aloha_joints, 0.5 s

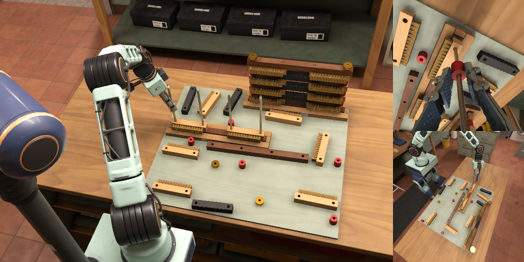R joints -27 44 -9 85 -14 45 -102, 614 141 974, 20 -22 -96, 74 67 0, 22. Torso joints 429. Base. Camera -403 -382 2131, 60 26 -76, 27 -96 -11
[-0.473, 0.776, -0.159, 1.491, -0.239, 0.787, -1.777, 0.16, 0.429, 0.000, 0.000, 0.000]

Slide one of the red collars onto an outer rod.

[-0.472, 0.879, -0.159, 1.499, -0.256, 0.677, -1.734, 0.00, 0.429, 0.000, 0.000, 0.000]
